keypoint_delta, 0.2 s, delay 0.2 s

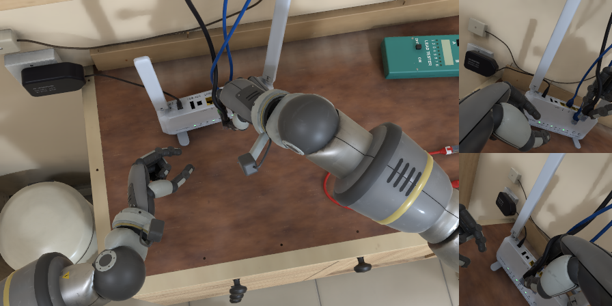R -2 789 293, -17 99 -2, -59 -8 80, 0, tips 13 33 104, 13 48 106, 5 38 52, -9 36 47, -18 35 43. L -76 822 237, 73 42 54, 59 0 -81, 10, tips 12 -24 105, 13 -55 106, 5 -36 62, -8 -34 55, -18 -32 50. Camera 916, 0 96 29, 100 0 0

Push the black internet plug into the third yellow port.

R501502525506500493505501493t505533481i508465478m500500500r500500500l501499500 L499500500t500500500i500499500m500500500l500500500
